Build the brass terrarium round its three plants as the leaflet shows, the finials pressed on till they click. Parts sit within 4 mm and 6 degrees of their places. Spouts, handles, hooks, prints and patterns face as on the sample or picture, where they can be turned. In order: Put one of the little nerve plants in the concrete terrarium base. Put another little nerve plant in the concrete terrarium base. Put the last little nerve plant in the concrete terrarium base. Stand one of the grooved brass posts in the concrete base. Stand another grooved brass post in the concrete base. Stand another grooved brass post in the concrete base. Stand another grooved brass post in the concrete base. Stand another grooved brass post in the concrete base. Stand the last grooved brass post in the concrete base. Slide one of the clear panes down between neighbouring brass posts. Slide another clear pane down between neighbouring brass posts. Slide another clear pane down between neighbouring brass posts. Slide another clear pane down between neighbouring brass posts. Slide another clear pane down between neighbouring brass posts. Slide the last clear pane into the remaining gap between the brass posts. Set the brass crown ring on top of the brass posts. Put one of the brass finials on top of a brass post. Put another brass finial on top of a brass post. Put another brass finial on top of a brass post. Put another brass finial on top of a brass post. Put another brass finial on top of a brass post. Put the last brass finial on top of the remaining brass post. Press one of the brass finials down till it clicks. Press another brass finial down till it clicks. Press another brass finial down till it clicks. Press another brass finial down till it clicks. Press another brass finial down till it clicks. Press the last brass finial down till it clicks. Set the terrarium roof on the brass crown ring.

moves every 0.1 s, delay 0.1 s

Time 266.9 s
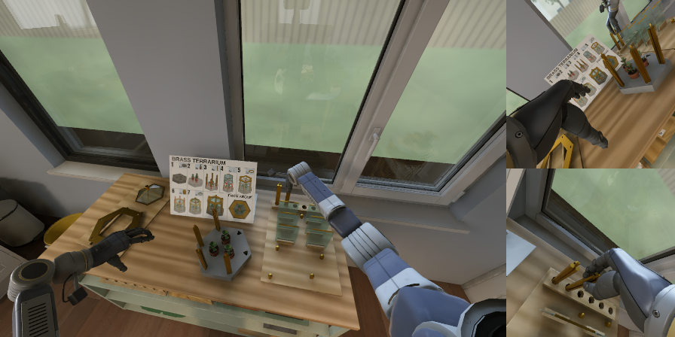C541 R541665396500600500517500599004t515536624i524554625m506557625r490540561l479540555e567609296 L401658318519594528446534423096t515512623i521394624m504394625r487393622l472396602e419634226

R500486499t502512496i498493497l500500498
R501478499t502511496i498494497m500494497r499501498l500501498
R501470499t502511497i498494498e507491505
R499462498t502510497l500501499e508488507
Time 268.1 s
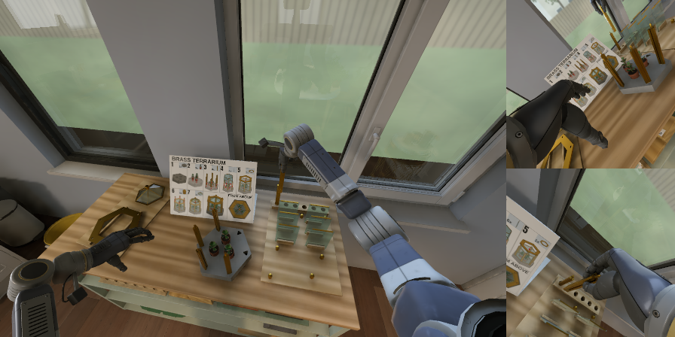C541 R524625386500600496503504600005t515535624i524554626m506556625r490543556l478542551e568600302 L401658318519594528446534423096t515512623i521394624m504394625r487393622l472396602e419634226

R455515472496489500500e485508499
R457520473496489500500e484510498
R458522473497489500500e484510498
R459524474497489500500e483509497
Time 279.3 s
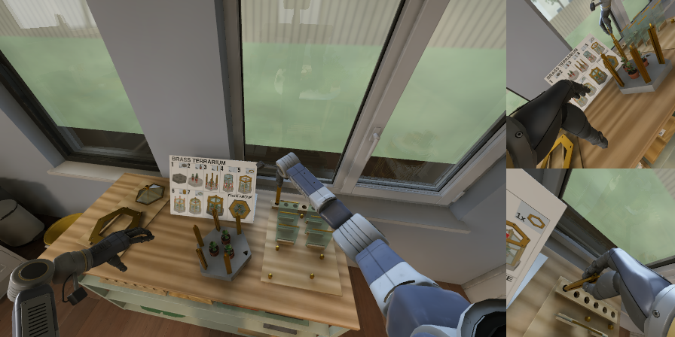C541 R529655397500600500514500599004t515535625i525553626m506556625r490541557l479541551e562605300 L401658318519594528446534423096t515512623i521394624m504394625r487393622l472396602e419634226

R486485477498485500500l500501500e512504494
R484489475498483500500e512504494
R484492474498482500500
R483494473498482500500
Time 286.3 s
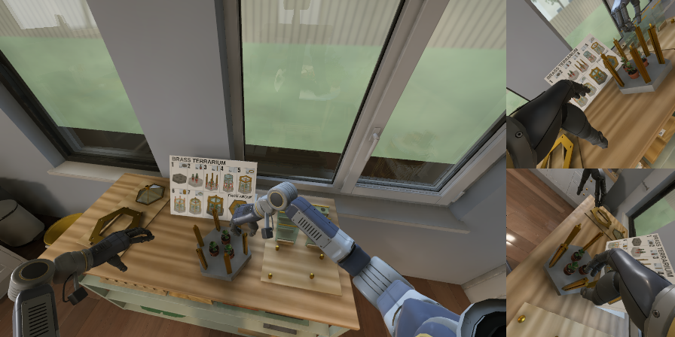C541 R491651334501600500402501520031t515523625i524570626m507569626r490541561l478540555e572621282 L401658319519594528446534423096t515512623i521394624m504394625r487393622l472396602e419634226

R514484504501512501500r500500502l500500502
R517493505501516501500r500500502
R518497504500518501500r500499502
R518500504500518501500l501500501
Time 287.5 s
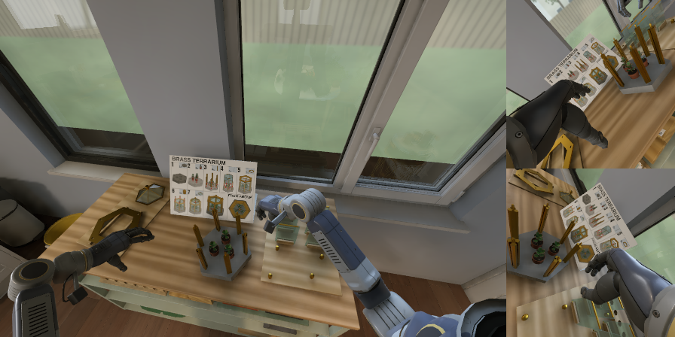C541 R513646341497600505444494583030t515524625i524569626m507570626r490540566l479539559e573631262 L401658319519594528446534423096t515512623i521394624m504394625r487393622l472396602e419633226

R520505505501519500500
R519506505502519500500
R518506505502519500500
R519506505501518500500
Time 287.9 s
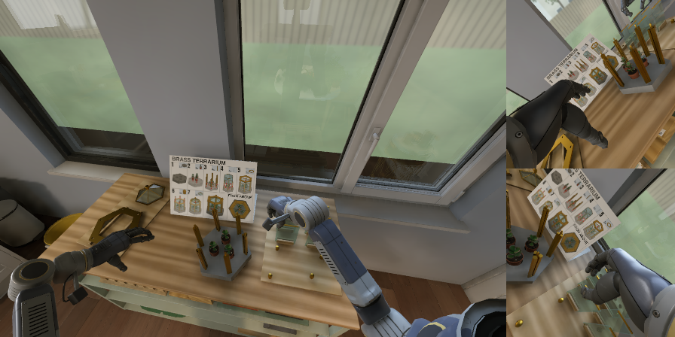C541 R521649344498600508470492595030t515524625i524569626m506570626r490540566l479539559e569634256 L401658319519594528446534423096t515512623i521394624m504394625r487393622l472396602e419634226

R519507505501518500500
R518509505502518500500
R517510504502517500500
R515511504501515500500
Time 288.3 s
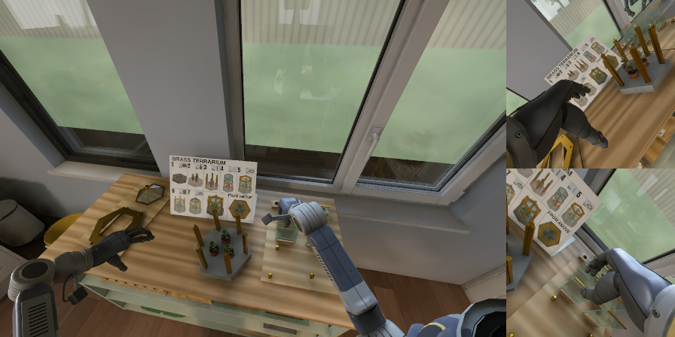C541 R529652347500599510497490599030t515524625i524569626m507570626r490540566l479539559e566635253 L401658319519594528446534423096t515512623i521394624m504394625r487393622l472396602e419634226

R512512503501513500500
R509512502501509499500
R506512501501506499500
R504508500
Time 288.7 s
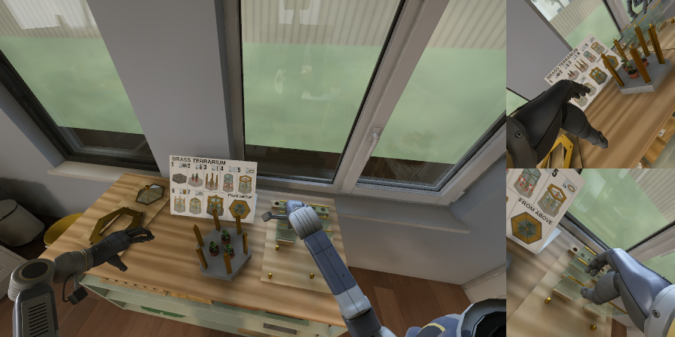C541 R534658348502599511514489598030t515524625i524569626m507570626r490540566l479539559e564636251 L401658319519594528446534423096t515512623i521394624m504394625r487393622l472396602e419634226

R502504499500501500500
hold
hold
hold
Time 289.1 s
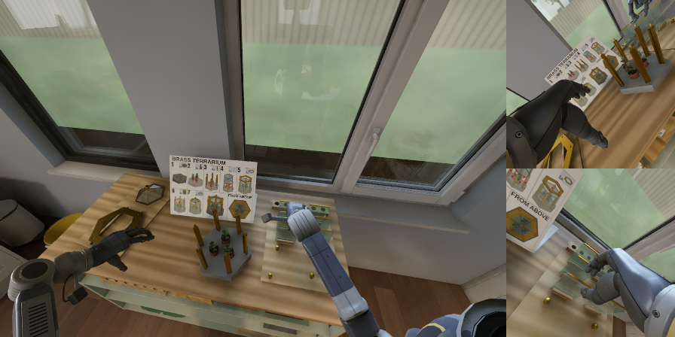C541 R534659348503599511516489598030t515524625i524569626m507570626r490540566l479539559e563636250 L401658319519594528446534423096t515512623i521394624m504394625r487393622l472396602e419634226

R500504499t500506500i500494500m500494500
R500510499501501501500
R500517499t500506500i500494500m500494500
R501520499t500505500i500494500m500494500
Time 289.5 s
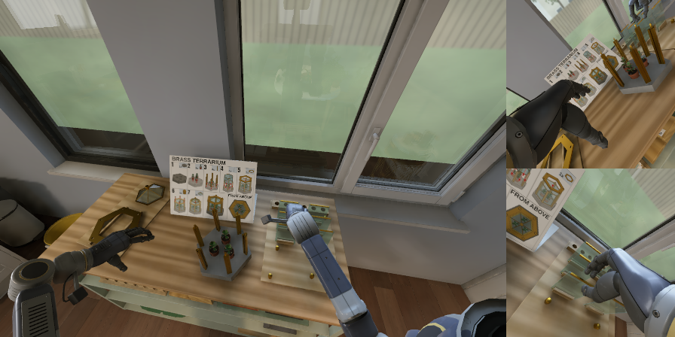C541 R534664348502599512517488598019t515530625i524563626m506564626r490540566l479539559e562637248 L401658319519594528446534423096t515512623i521394624m504394625r487393622l472396602e419634226

R501517499t500505500i500494500m500494500
R501512499t500505500i500494500m500494500
R501506499t500505500i500494500m500494500
Rt500505500i500494500m500494500
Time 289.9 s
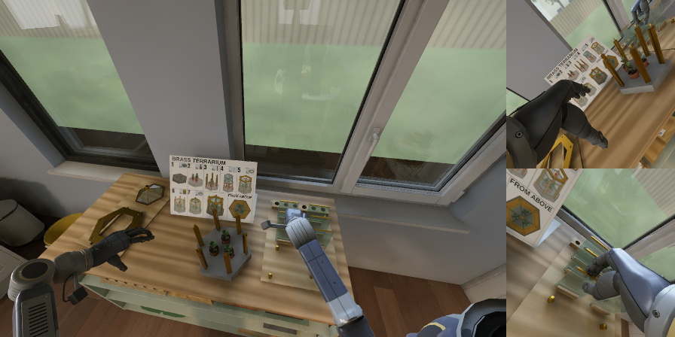C541 R534669348502599512517488598006t515536625i524556626m507557626r490540566l479539559e560637245 L401658319519594528446534423096t515512623i521394624m504394625r487393622l472396602e419634226

Rt500505499i500494499m500494499
Rt500506499
Rt501510496i499495498m499495497
Rt503528487i496487494m498487492r500500498l500500498
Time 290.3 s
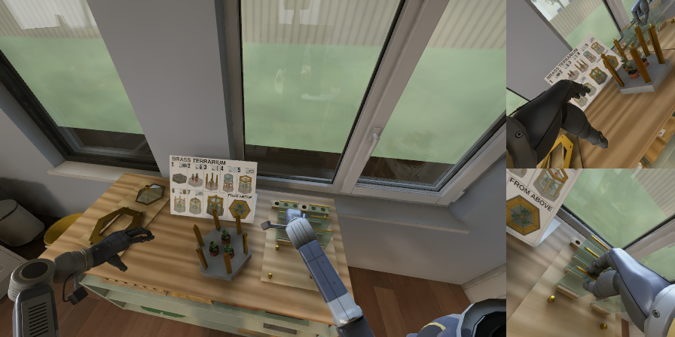C541 R534669348502599512517488598000t515538625i524552626m507553626r490540566l479539559e560637245 L401658319519594528446534423096t515512623i521394624m504394625r487393622l472396602e419634226

Rt506542474i494479489m498479486r500500497
Rt507544471i494476487m499478485l501500497
Rr500500497
Ri494476487r500500497l501501498
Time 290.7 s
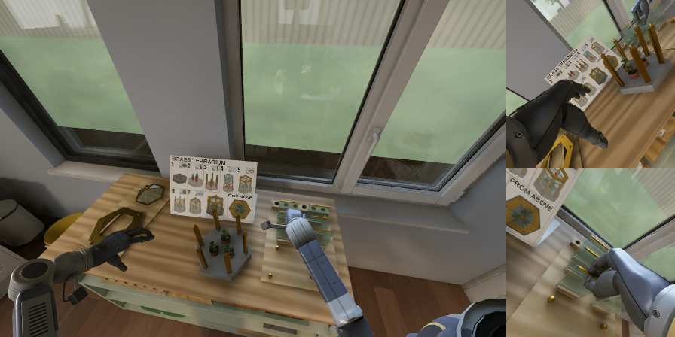C541 R534669348502599512517488598000t515541623i523552625m506552625r490540563l479540556e560637245 L401658319519594528446534423096t515512623i521394624m504394625r487393622l472396602e419634226

Rt507542472l500500498
R500498499r500500497l500500498
R500496499
R501492499r500501497l500501498
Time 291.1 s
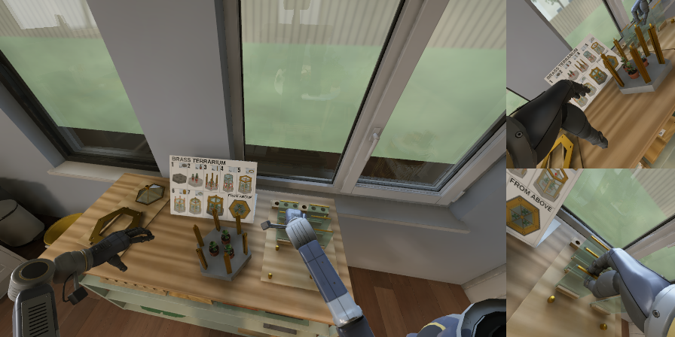C541 R534669348502599512517488598000t516541623i524552625m507552625r490540559l479540554e560637246 L401658319519594528446534423096t515512623i521394624m504394625r487393622l472396602e419634226

R501487499e507498506
R501479498e509498510
R500472498r500501498l500501499e510497513
R496465496500497500500e510496515
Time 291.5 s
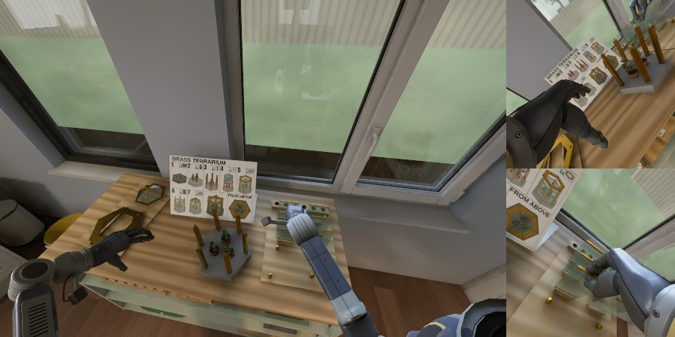C541 R534660348502599512517488598000t516541623i524552625m507552625r490541557l478541552e563637249 L401658319519594528446534423096t515512623i521394624m504394625r487393622l472396602e419634226

R492460492500493500500e511495516
R487460487500489500500r499502499
R482462483499485500500
R479467481499482499500
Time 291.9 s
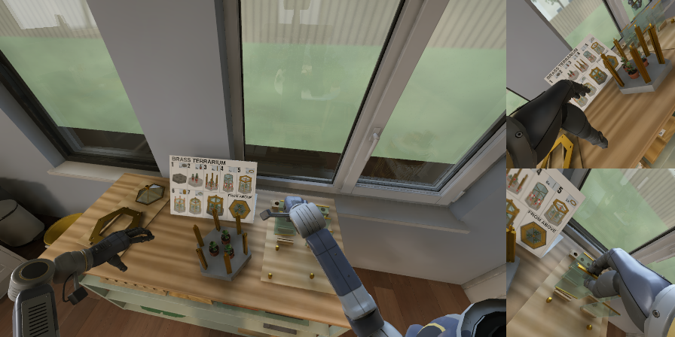C541 R528643343500599512502488599000t516541623i524552625m507552625r490543556l478542551e567635255 L401658319519594528446534423096t515512623i521394624m504394625r487393622l472396602e419634226

R478472481500481499500
R477477482500481500500
R477480484500482500500
R477482485500482500500
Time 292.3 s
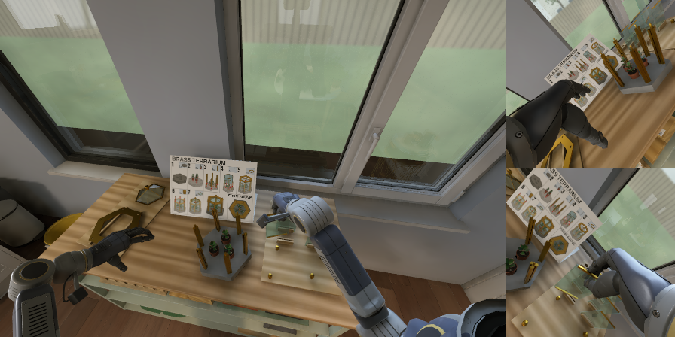C541 R518633336498599512474488596000t516541623i524552625m507552625r490543556l478542551e569633261 L401658319519594528446534423096t515512623i521394624m504394625r487393622l472396602e419634226

R477484486500481500500e509491518
R477486486500481500500e508490519
R477487487500482500500
R476487489500482500500
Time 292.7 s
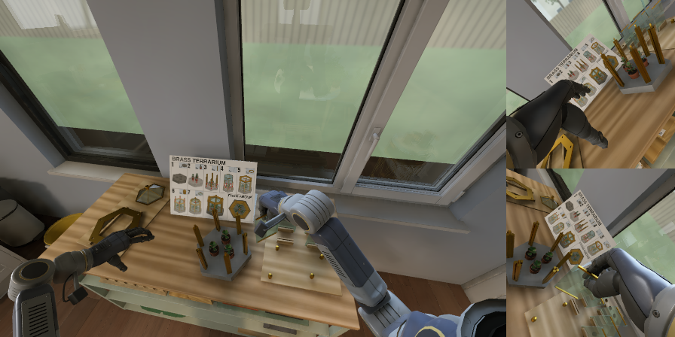C541 R507627330496599511448488584000t516541623i524552625m507552625r490543556l478542551e572629269 L401658319519594528446534423096t515512623i521394624m504394625r487393622l472396602e419634226

R475488490501482500500
R475489491501481500500
R475489492500481500500
R475490492500482500500
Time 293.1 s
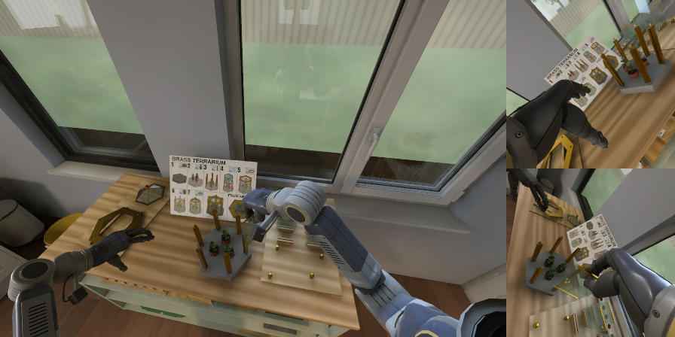C541 R496622327493599510426488566000t516541623i524552625m507552625r490543556l478542551e572624278 L401658319519594528446534423096t515512623i521394624m504394625r487393622l472396602e419634226

R475491493500482500500
R475491495501482500500
R475491496501482501500
R475491496500481501500
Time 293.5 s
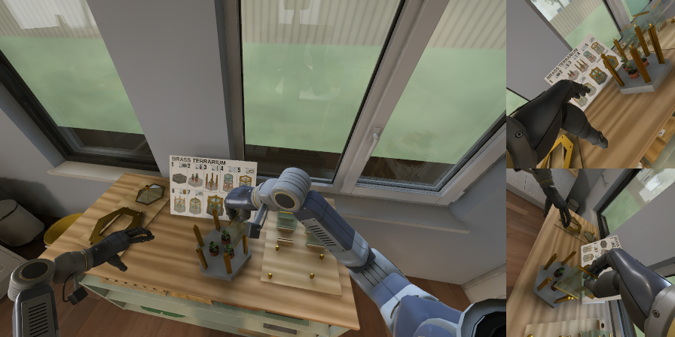C541 R484618325491599509411488544000t516541623i524552625m507552625r490543556l478542551e569618287 L401658319519594528446534423096t515512623i521394624m504394625r487393622l472396602e419634226

R474491497500481500500e490482522
R473492499501482500500e488482522
R474493500501482500500
R474493500501482501500
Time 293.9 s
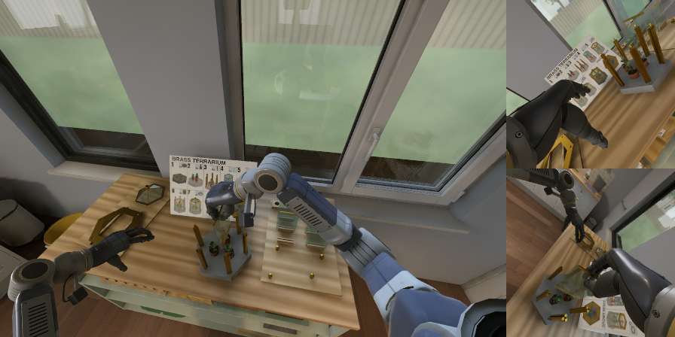C541 R472615324490599507402489517000t516541623i524552625m507552625r490543556l478542551e563610297 L401658319519594528446534423096t515512623i521394624m504394625r487393622l472396602e419634226

R473494501501482501500t506541473i493475486
R473496502501482501500
R473497504501482500500
R474500504501482500500
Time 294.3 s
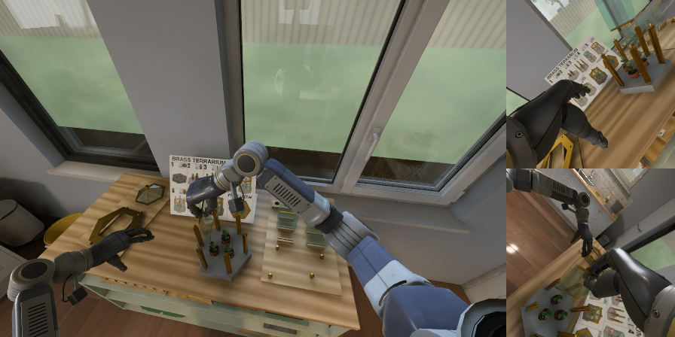C541 R460613326488599504401488489000t516541623i524552625m507552625r490543556l478542551e553603303 L401658319519594528446534423096t515512623i521394624m504394625r487393622l472396602e419634226

R476504505501483501500
R480509504500486501500
R484513503500489501500
R490515502501493501500
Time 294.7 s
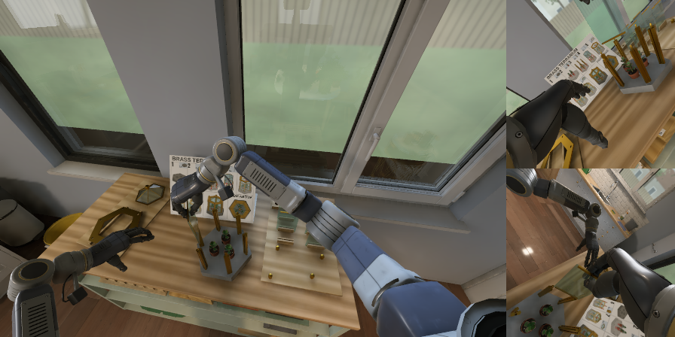C541 R450617328487599502406488468000t516541623i524552625m507552625r490543556l478542551e543598306 L401658318519594528446534423096t515512623i521394624m504394625r487393622l472396602e419634226

R496514500
R501510499
R502504499500500500500
R502501499
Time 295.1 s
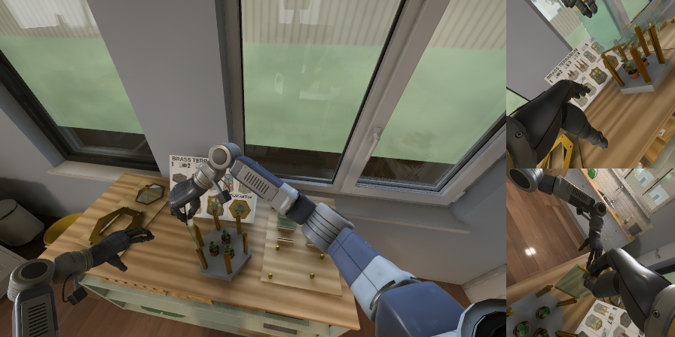C541 R449621328486599502407488465000t516541623i524552625m507552625r490543556l478542551e542600305 L401658318519594528446534423096t515512623i521394624m504394625r487393622l472396602e419634226

hold
hold
R501499499
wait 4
R502500500
R502502500499500501500
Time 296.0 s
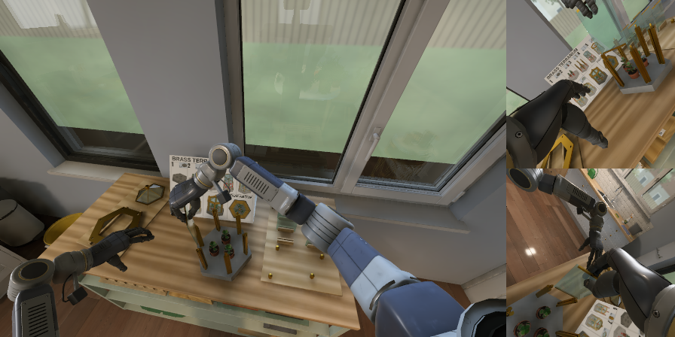C541 R449622329486599502407488465000t516541623i524552625m507552625r490543556l478542551e542600305 L401658318519594528446534423096t515512623i521394624m504394625r487393622l472396602e419634226

R502503501498500502500
R502502501
R502501500499500501500
hold
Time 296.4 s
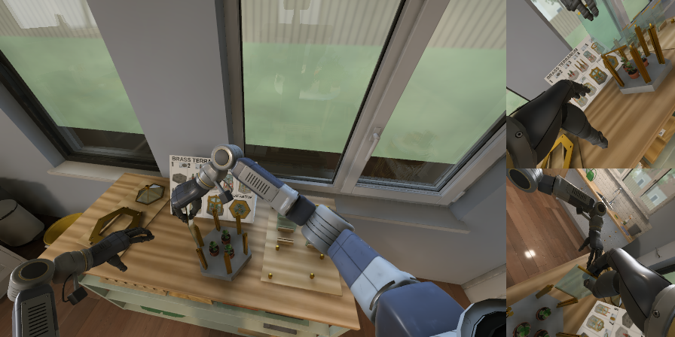C541 R449623329484599499407485465000t516541623i524552625m507552625r490543556l478542551e542601304 L401658318519594528446534423096t515512623i521394624m504394625r487393622l472396602e419634226

hold
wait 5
R502500499
R502501499
R502502499
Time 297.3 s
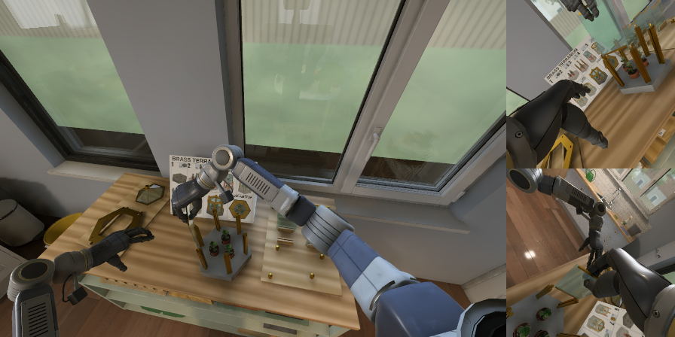C541 R449623329484599499407485465000t516541623i524552625m507552625r490543556l478542551e543601304 L401658318519594528446534423096t515512623i521394624m504394625r487393622l472396602e419634226

R501503499
R501504499
R501504499
R501505499
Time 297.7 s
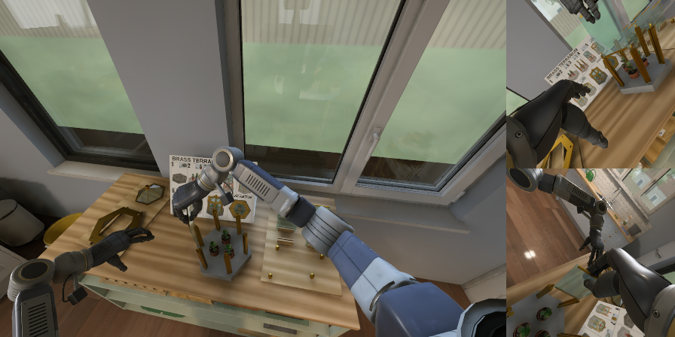C541 R449625329484599499407485465000t516541623i524552625m507552625r490543556l478542551e543602303 L401658318519594528446534423096t515512623i521394624m504394625r487393622l472396602e419634226

R502504498e502499501
R502504498
R502502499
R501502498
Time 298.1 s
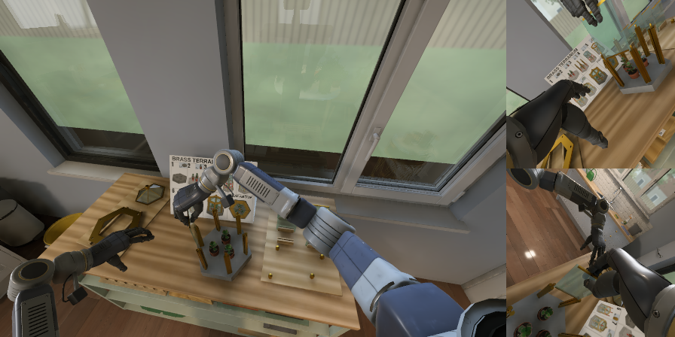C541 R449627329484599499407485465000t516541623i524552625m507552625r490543556l478542551e543602303 L401658318519594528446534423096t515512623i521394624m504394625r487393622l472396602e419634226

R501502498
R501503498
R502503498
R502503499t505541474i493475485m497478486
